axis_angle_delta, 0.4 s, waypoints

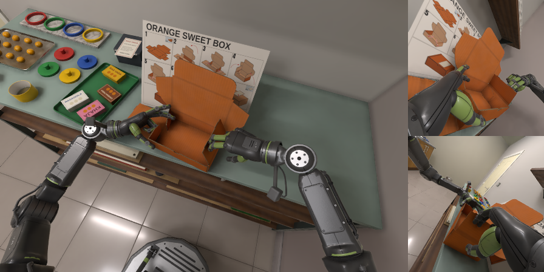R 537 57 975, -2 43 -90, -5 90 43, 52, tips 15 13 124, 24 80 125, 6 81 125, -10 40 66, -21 39 59. L 512 274 928, 1 -99 -12, -98 2 -21, 96, tips 7 3 123, 27 -143 97, 0 -121 125, -10 -37 59, -21 -38 54. Base. Camera 299 24 1510, 43 18 -89, 49 -87 6

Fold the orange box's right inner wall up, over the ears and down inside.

right position: 0.1 1.9 -1.1; rotation: -0.93 0.14 -0.33 0.1; gripper: 5.3; thumb: 0.0 0.0 0.0; index: 0.0 0.1 0.0; middle: 0.0 0.2 0.0; ring: 0.0 0.0 0.0; little: 0.0 0.0 0.0
left position: 0.0 0.0 -0.2; rotation: -0.08 0.99 -0.09 0.7; thumb: 0.0 0.0 0.0; index: 0.0 0.0 0.0; middle: -0.3 0.2 0.0; ring: 0.0 0.0 0.0; little: 0.1 0.0 0.0
base: 0.0 0.0 0.0
